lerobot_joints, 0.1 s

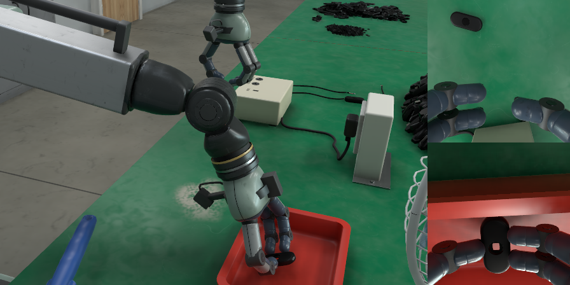R joints -10 78 263 -5 -53 -78, 815 -55 22, 44 0 -90, 0 100 0, 18, tips 0 -20 130, 12 15 131, -12 15 131. L joints 14 90 159 1 -88 -30, 621 310 141, 4 -2 -100, -96 26 -4, 20, tips 0 19 129, 12 -18 131, -12 -18 131. Torso joints 635. Camera 891 -609 475, -27 85 -44, 95 32 4
{"right_j1.pos": -9.9, "right_j2.pos": 78.0, "right_j3.pos": 262.8, "right_j4.pos": -5.4, "right_j5.pos": -52.5, "right_j6.pos": -77.6, "right_grip.pos": 14, "right_thumb_x.pos": 0.0, "right_thumb_y.pos": -20.2, "right_thumb_z.pos": 130.1, "right_index_x.pos": 11.5, "right_index_y.pos": 15.1, "right_index_z.pos": 130.8, "right_middle_x.pos": -11.5, "right_middle_y.pos": 15.2, "right_middle_z.pos": 130.9, "left_j1.pos": 14.3, "left_j2.pos": 90.0, "left_j3.pos": 158.5, "left_j4.pos": 1.4, "left_j5.pos": -88.0, "left_j6.pos": -29.7, "left_grip.pos": 16, "left_thumb_x.pos": 0.0, "left_thumb_y.pos": 19.2, "left_thumb_z.pos": 129.4, "left_index_x.pos": 11.5, "left_index_y.pos": -18.2, "left_index_z.pos": 130.7, "left_middle_x.pos": -11.5, "left_middle_y.pos": -18.0, "left_middle_z.pos": 130.5, "t1.pos": 635.3}

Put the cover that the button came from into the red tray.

{"right_j1.pos": -9.8, "right_j2.pos": 77.7, "right_j3.pos": 263.8, "right_j4.pos": -5.4, "right_j5.pos": -52.3, "right_j6.pos": -77.7, "right_grip.pos": 3, "right_thumb_x.pos": 0.0, "right_thumb_y.pos": -9.2, "right_thumb_z.pos": 124.1, "right_index_x.pos": 11.5, "right_index_y.pos": 6.1, "right_index_z.pos": 125.8, "right_middle_x.pos": -11.5, "right_middle_y.pos": 6.2, "right_middle_z.pos": 125.9, "left_j1.pos": 14.3, "left_j2.pos": 90.0, "left_j3.pos": 158.5, "left_j4.pos": 1.4, "left_j5.pos": -88.0, "left_j6.pos": -29.6, "left_grip.pos": 16, "left_thumb_x.pos": 0.0, "left_thumb_y.pos": 19.2, "left_thumb_z.pos": 129.4, "left_index_x.pos": 11.5, "left_index_y.pos": -18.5, "left_index_z.pos": 130.8, "left_middle_x.pos": -11.5, "left_middle_y.pos": -18.3, "left_middle_z.pos": 130.7, "t1.pos": 635.3}
